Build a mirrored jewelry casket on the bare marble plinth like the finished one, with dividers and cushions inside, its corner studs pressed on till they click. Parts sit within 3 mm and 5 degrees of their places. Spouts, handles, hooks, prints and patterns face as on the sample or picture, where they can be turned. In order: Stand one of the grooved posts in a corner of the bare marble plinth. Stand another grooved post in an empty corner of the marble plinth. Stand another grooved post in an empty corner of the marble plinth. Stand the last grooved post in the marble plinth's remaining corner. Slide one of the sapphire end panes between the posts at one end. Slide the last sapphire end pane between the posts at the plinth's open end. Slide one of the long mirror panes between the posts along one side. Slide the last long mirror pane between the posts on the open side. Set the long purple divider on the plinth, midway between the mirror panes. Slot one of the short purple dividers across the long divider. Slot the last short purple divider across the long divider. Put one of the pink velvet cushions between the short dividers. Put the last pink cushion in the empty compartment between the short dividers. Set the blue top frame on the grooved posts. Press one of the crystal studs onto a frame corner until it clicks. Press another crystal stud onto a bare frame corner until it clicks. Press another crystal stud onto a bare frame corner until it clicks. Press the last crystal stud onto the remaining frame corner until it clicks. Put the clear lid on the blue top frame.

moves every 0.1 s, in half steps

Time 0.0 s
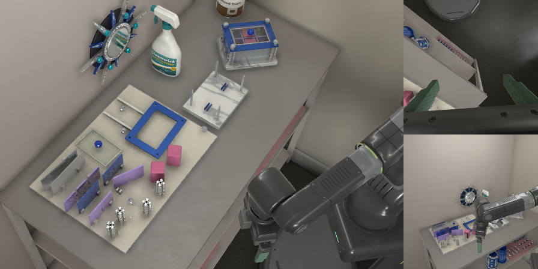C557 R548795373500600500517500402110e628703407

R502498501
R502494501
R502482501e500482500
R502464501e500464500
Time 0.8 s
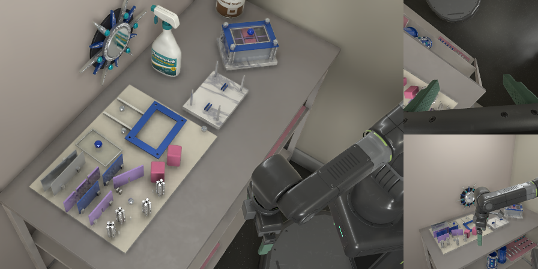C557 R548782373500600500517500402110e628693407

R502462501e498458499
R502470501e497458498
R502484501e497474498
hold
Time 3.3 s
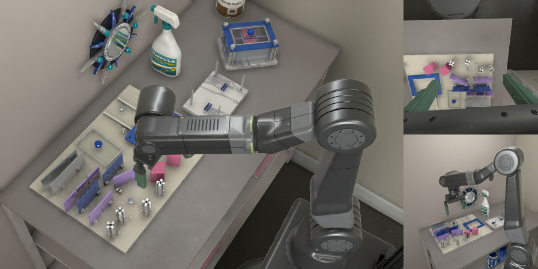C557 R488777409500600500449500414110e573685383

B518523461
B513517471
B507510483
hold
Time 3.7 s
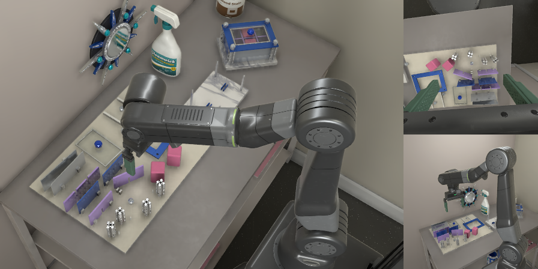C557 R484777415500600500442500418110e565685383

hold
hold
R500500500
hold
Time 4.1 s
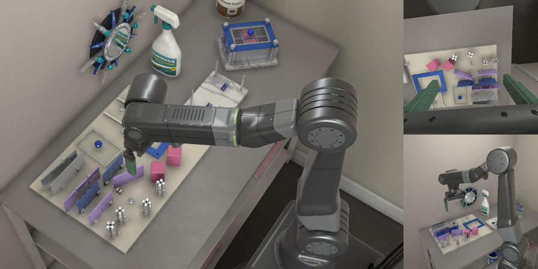C557 R484777415500600500443500418110e565685383

hold
hold
R498510499500500500460
R492524497500502500460
R482546494500504500460
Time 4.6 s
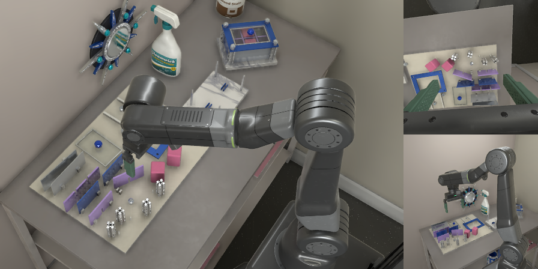C557 R483779414500600500442500418110e563685383

R472564491500504500500
R463582490500504500460
R460590490499506502460
R460594490499506502475
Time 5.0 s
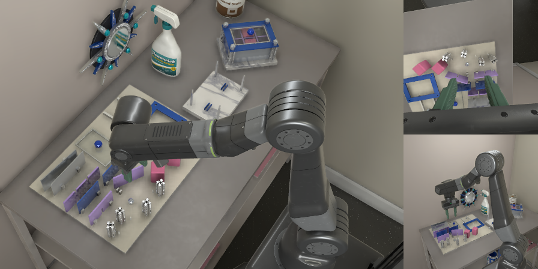C557 R476796412501600500439500421036e550690384

R461594488502506501500
R461594488502506501500
R464592488499506502500
R472586491499506502500
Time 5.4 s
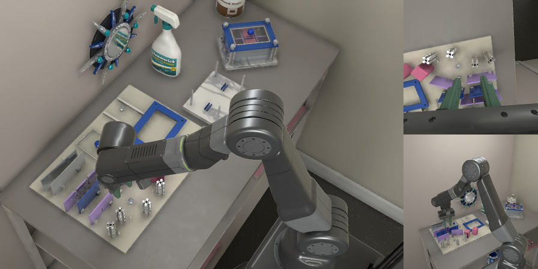C557 R467817410501600500436500423032e533698385

R482576494
R492556497
R500534500
R502514501
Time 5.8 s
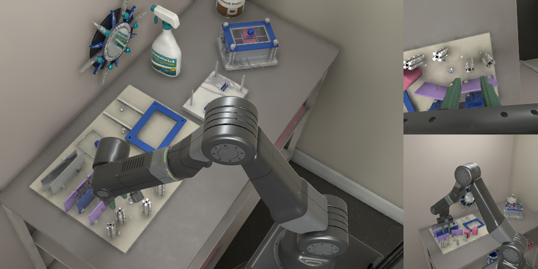C557 R464829409500600500435500424032e525704386

hold
hold
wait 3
R506496499
hold
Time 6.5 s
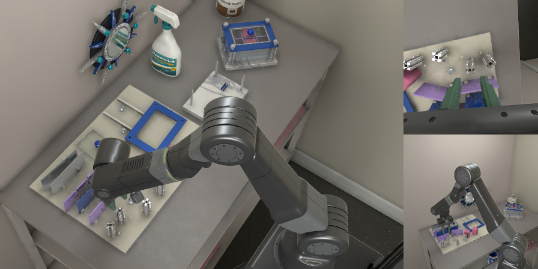C557 R464830409500600500435500424032e524704386

hold
hold
R503510502
R504524501
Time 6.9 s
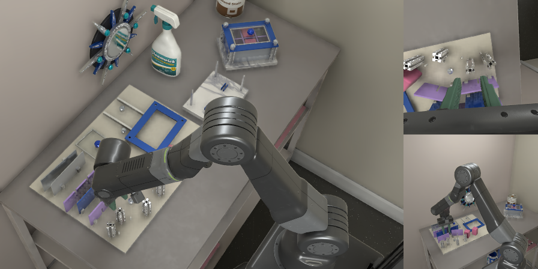C557 R465831409500600500435500424032e524705386

R504544501
R503556500
R504558501
R503552500502498501500
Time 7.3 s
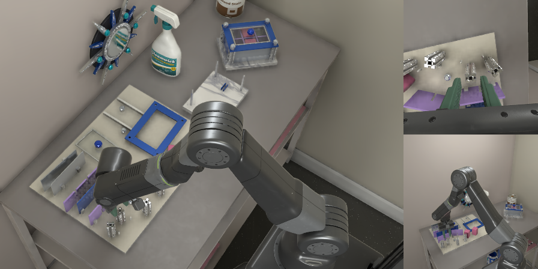C557 R465842409500600500435500424032e518710387

R502542501
R503530500500500500500
R503514500
R502504501
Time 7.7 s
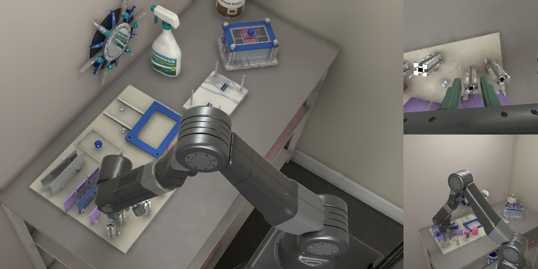C557 R465849409500600500435500424032e513714387

hold
R503498500500500500468
hold
hold
R502498501
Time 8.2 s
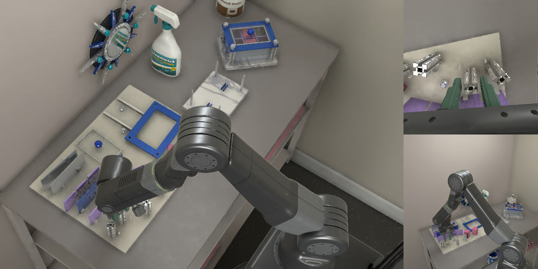C557 R465849409501600500435500424022e513714387

hold
hold
hold
hold
R503486500
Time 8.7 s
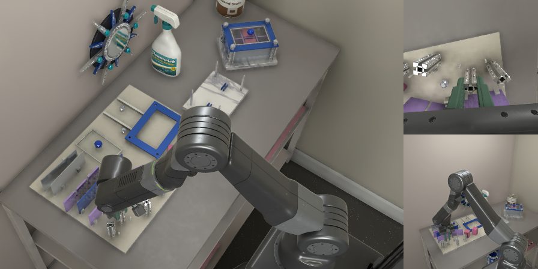C557 R465849409501600500435500424019e513714387

R503470500
R504444501
R505424504
R510406510
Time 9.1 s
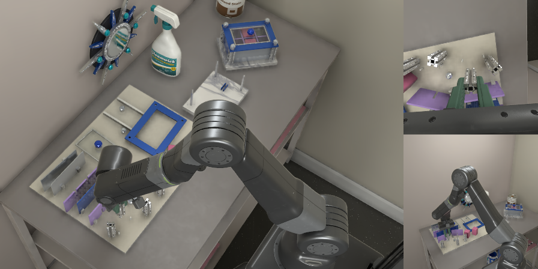C557 R465836410500600500435500424019e520708387

R515398516
R524400528500498500500
R533406540
R544418551500498500500
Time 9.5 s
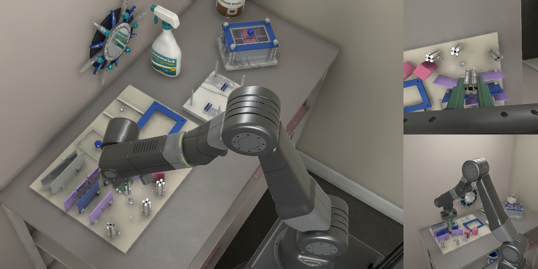C557 R471815417500600500436500423019e534698388

R553430562500498500500
R560446570
R565460576501496498500
R567476580
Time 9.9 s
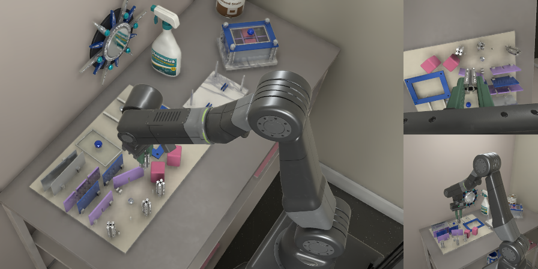C557 R483805432500600500438500422019e546692392

R569488582501496498500
R569494582
R569496582500496500500
R570498583
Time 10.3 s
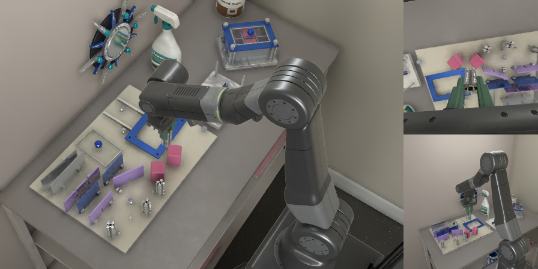C557 R497804450500600499440500420019e552691399

R570500583501496498500
R569500582
R569500582503498500500
R569498582502496501500
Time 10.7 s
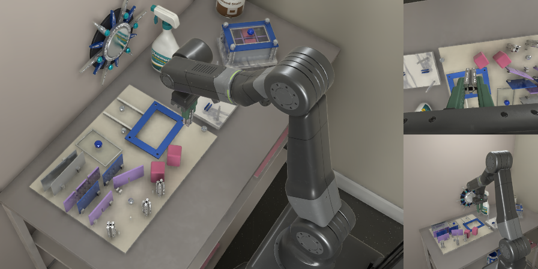C557 R512804468500600500441500419019e556691406

R569498582
R569498582501496498500
R569500582
R570498580501498498500
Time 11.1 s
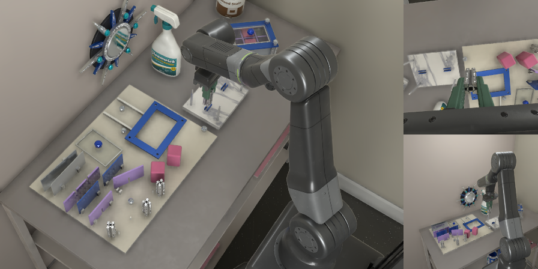C557 R526804486500600500443500417019e559693415

R567502578501496498500
R555522564
R541542546
R520542523
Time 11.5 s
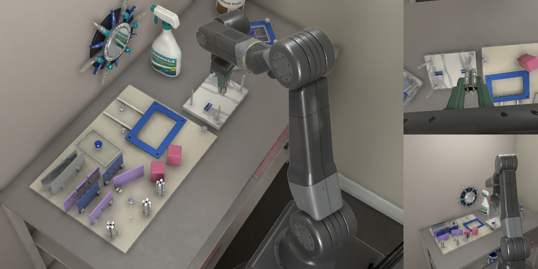C557 R537810499501600500445501417019e561697426

R508530506
R501514496
hold
R500498497
hold
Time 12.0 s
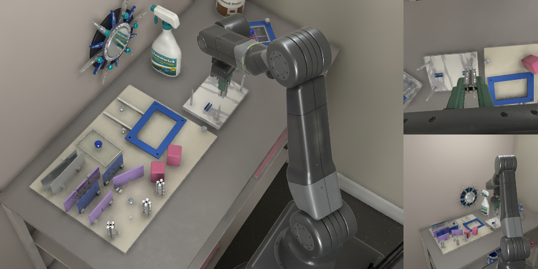C557 R537813499501600500445501417019e560699428

hold
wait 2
R499498494
hold
hold
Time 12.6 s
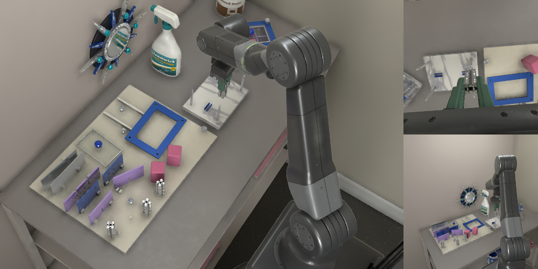C557 R537813499501600500445501417019e560699428

hold
R501506498
R500518497
R500536497
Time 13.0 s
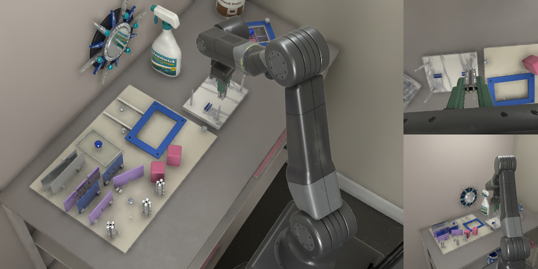C557 R537816499501600500445501417019e559700429

R500546497
R502540497
R502526497
R501512496
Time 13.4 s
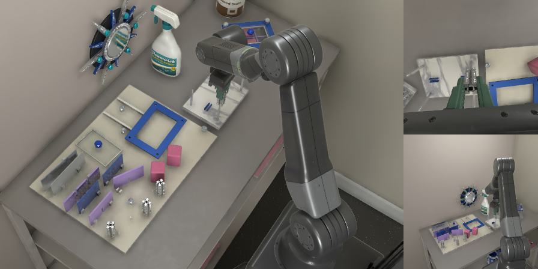C557 R537824499501600500445501417019e557703433

R500502497
hold
hold
R501502498
R501506498
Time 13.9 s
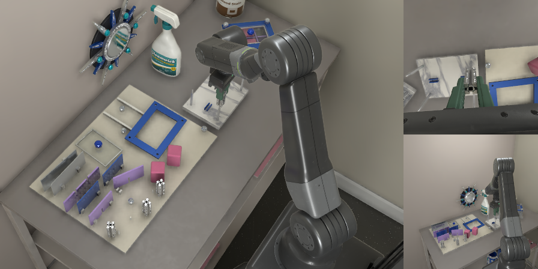C557 R537824499501600500445501417019e557703433

R500512497
R500514497
hold
hold
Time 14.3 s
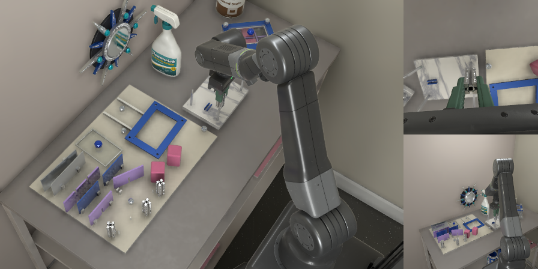C557 R537827499501600500445501417019e556704434

hold
R501508498
R500520497
R500532497
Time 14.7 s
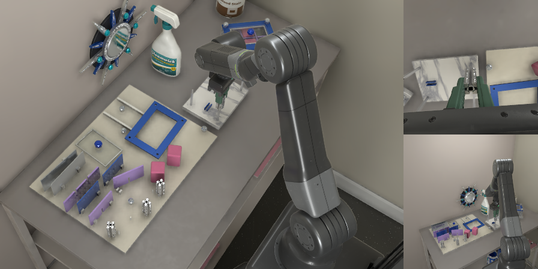C557 R536830499501600500445501417019e555705435

R501540498
R502546497
R502548497
R501546496
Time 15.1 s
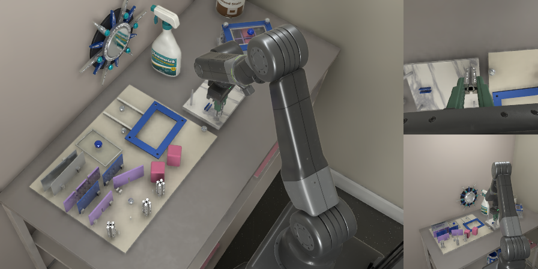C557 R537840499501600501445501417019e552710440

R500542497
R500530497
R501518498
hold
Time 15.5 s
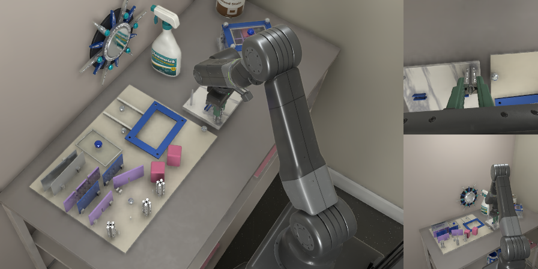C557 R537846499501600500445501417019e550714444

R500502497
R500500497
hold
R500500497500500500513
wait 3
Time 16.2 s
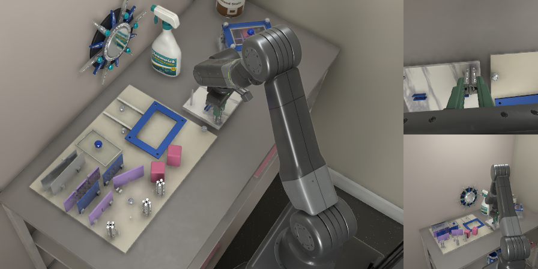C557 R537846499501600500445501417029e550714444

hold
hold
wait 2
R501484498
R501468498
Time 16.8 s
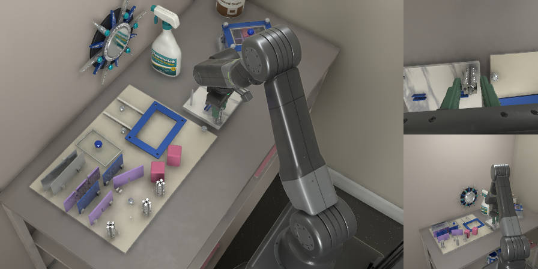C557 R536845499501600500445501417032e550713443

R499440494
R492422487500498500500
R473432460500494500500
R449458432500490500500
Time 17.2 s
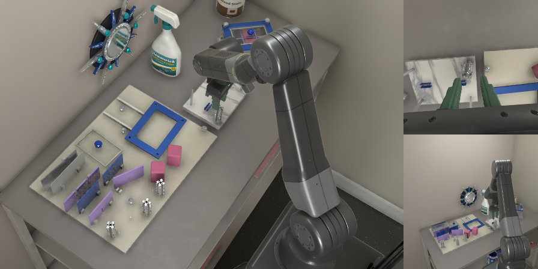C557 R534832495501600501446501416032e553705435

R434482415500486500500
R432494411499486502500
R433498410499486502500
R434498408500486500500
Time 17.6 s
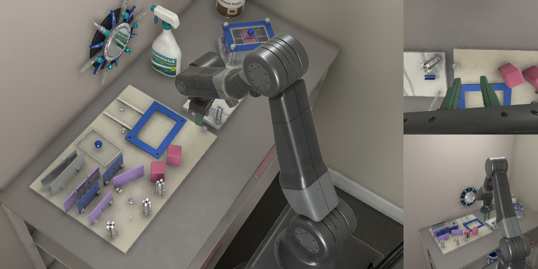C557 R520830477501600501455501411032e548701423

R431498408500486500500
R430498410499486502500
R433500410499486502500
R433500410499486502500
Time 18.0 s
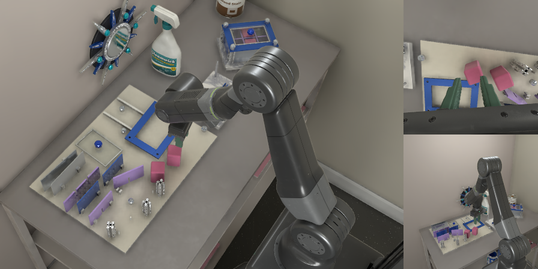C557 R505830458501600501465501406032e542699412

R433498410499486502500
R432498411499486502500
R432498411499486502500
R432500411499486502500
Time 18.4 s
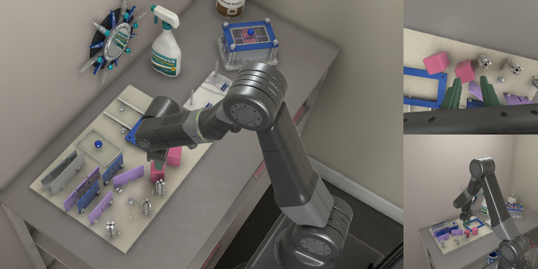C557 R490829439500600501475501403032e536699401

R433500410500486500500
R434498411500486500500
R434498411499486502500
R434498411499486502500
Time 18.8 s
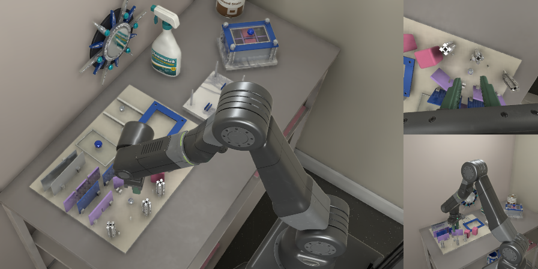C557 R476830419500600501485501401032e530701391

R432498411499486502500
R435504414497486500500
R446524429497488500500
R461544448500492500500
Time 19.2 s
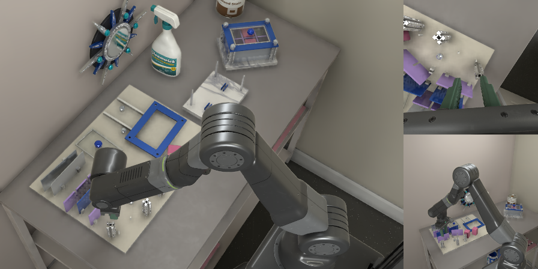C557 R462832402500600500495500400032e522706382

R480546473
R496534492499498502500
R504516501
hold
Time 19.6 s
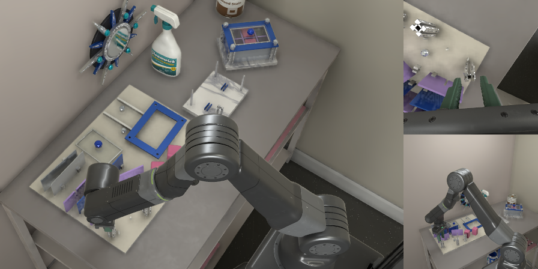C557 R459839398500600500497500400032e517710380

hold
R502498501
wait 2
R503498502
R505498504
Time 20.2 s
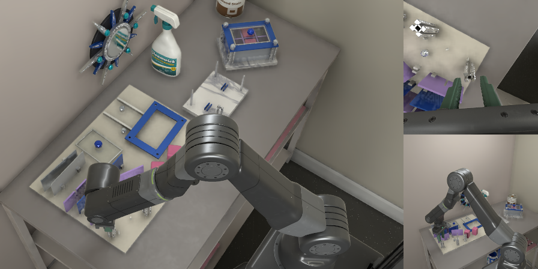C557 R459839398500600500497500400032e517710380

hold
hold
hold
R503508502
R503518502500498500500
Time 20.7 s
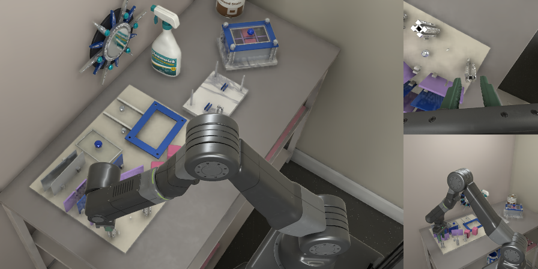C557 R459840399500600500497500400032e517711380

R503530502
R503534500
R503530500
R503522500
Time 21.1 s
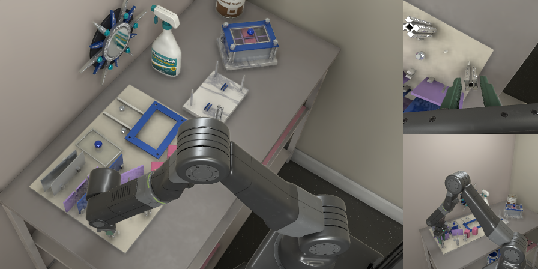C557 R459847399500600500498500400032e513714381

R503510500
hold
hold
R502498501500500500468
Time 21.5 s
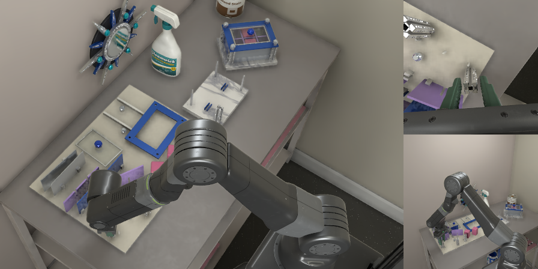C557 R459848399500600500498500400032e512715381

hold
hold
hold
hold
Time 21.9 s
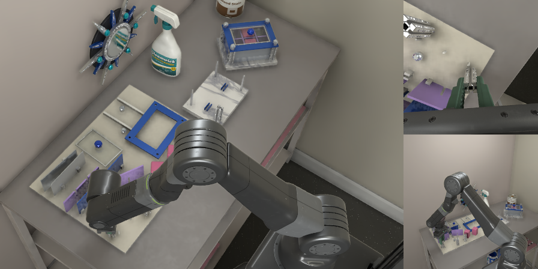C557 R459848399500600500498500400019e512715381

hold
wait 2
R503486500
R504468501
R503442502
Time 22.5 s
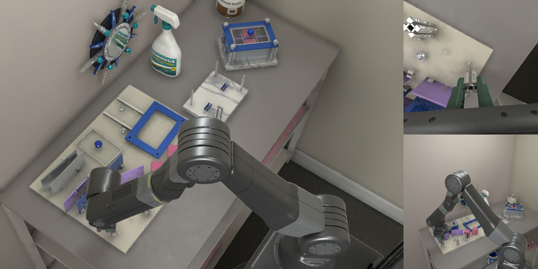C557 R460844399500600500498500400019e513714381

R505418506
R511404518500502500500
R519400532500506500500
R528410553500508500500
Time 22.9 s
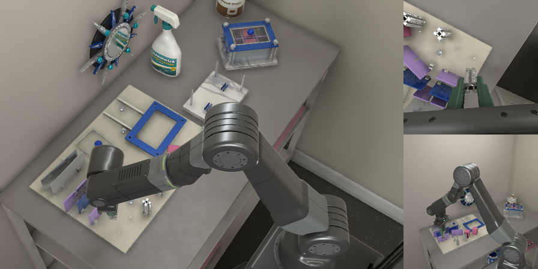C557 R462824404500600500495500400019e525704382

R537426570500510500500
R544452585500512500500
R549472594501514498500
R551486598501514498500
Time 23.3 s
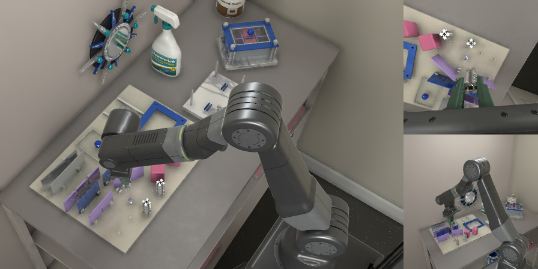C557 R471815422500600500486500401019e534698390

R551494598500514500500
R551498598502514501500
R551500598503514500500
R551498598501514498500
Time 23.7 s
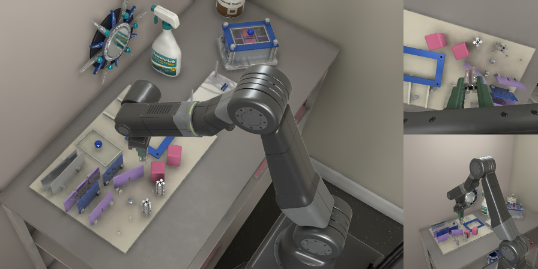C557 R481815444500600500476500403019e538697399

R551498598500514500500
R551498598502514501500
R551500598503514500500
R550500597501514498500
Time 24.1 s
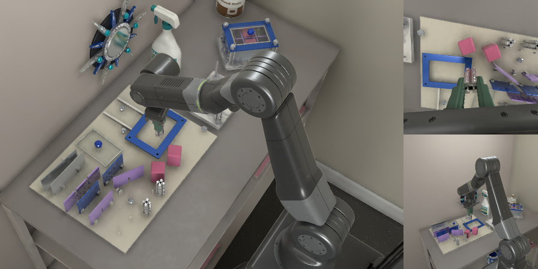C557 R492815465500600500466500406019e541699410

R550498597501514498500
R551498598500514500500
R551498598500514500500
R551498598501514498500
